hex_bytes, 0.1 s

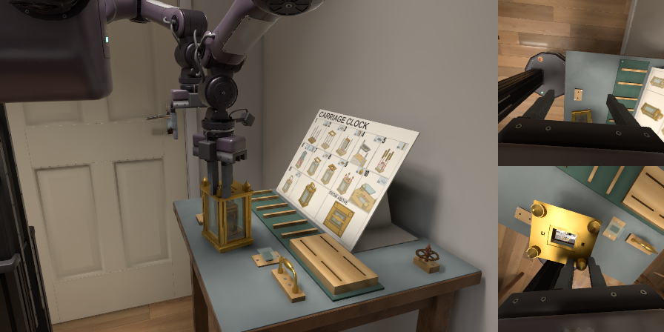R -62 263 712, 0 100 0, 79 0 -61, 24. L -153 189 970, 0 100 0, 95 0 33, 91. Base. Camera 411, 0 28 96, 100 0 0

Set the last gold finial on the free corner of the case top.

80380880680D815530B728008008008008008002B1800800800
